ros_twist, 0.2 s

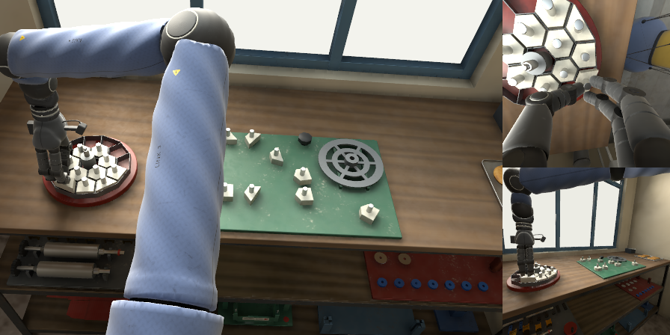R 708 173 88, -15 -2 -99, -99 -6 15, 1, tips 0 -14 176, 15 14 178, -15 6 176. Base. Camera -4 -320 986, 67 1 -74, 9 -99 7

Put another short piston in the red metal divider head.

twist: {linear: {x: -0.002, y: 0.000, z: -0.024}, angular: {x: -0.03, y: -0.01, z: 0.00}}
gripper: {position: 0.000}
thumb: {thumb_x: 0.000, thumb_y: 0.000, thumb_z: 0.000}
index: {index_x: 0.000, index_y: 0.000, index_z: 0.000}
middle: {middle_x: 0.000, middle_y: 0.000, middle_z: 0.000}
cmd_vel: {linear: {x: 0.000, y: 0.000}, angular: {z: 0.00}}
